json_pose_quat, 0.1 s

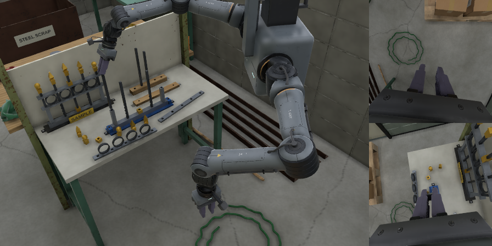R 758 -228 383, 40 25 -88, 54 -84 0, 12. L 331 474 175, 0 0 -100, 92 38 0, 26. Base. Camera 411 1201 1260, -2 -75 -66, -100 7 -5
{"right": {"position": [0.758, -0.228, 0.383], "rotation": [0.066, -0.932, -0.271, -0.232], "gripper": 0.012}, "left": {"position": [0.331, 0.474, 0.175], "rotation": [0.000, 0.555, 0.832, -0.002], "gripper": 0.026}, "base": [0.000, 0.000, 0.000]}

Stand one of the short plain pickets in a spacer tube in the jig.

{"right": {"position": [0.757, -0.229, 0.371], "gripper": 0.000}, "left": {"rotation": [0.000, 0.555, 0.832, -0.001]}}
